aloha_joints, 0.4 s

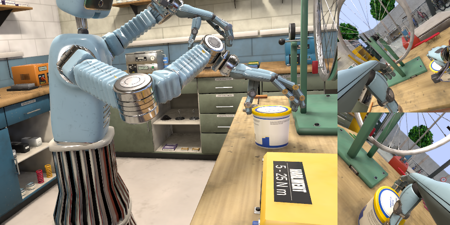R joints 52 64 -30 111 37 -81 55, 626 -263 111, 5 -5 -100, 98 -18 5, 107, tips 16 28 126, 25 151 127, 6 151 129, -12 169 119, -28 152 106. L joints 120 45 -68 112 74 -97 92, 493 -48 300, 0 0 -100, -100 0 0, 108, tips 16 -23 126, 25 -155 127, 6 -155 127, -11 -156 122, -28 -156 103. Torso joints 350. Camera 321 -1152 331, 1 97 -23, 100 -3 -9
[2.098, 0.792, -1.179, 1.961, 1.293, -1.698, 1.599, 1.00, 0.016, -0.023, 0.126, 0.025, -0.155, 0.127, 0.006, -0.155, 0.127, -0.011, -0.156, 0.122, -0.028, -0.156, 0.103, 0.905, 1.118, -0.530, 1.939, 0.640, -1.413, 0.965, 0.99, 0.016, 0.028, 0.126, 0.025, 0.151, 0.127, 0.006, 0.151, 0.129, -0.012, 0.169, 0.119, -0.028, 0.152, 0.106, 0.350]

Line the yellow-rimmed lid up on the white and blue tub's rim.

[2.097, 0.791, -1.179, 1.960, 1.293, -1.697, 1.598, 1.00, 0.016, -0.023, 0.126, 0.025, -0.155, 0.127, 0.006, -0.155, 0.127, -0.011, -0.156, 0.122, -0.028, -0.156, 0.103, 0.907, 1.114, -0.538, 1.936, 0.636, -1.419, 0.962, 0.96, 0.016, 0.028, 0.127, 0.025, 0.150, 0.127, 0.006, 0.148, 0.130, -0.012, 0.169, 0.119, -0.028, 0.153, 0.106, 0.350]
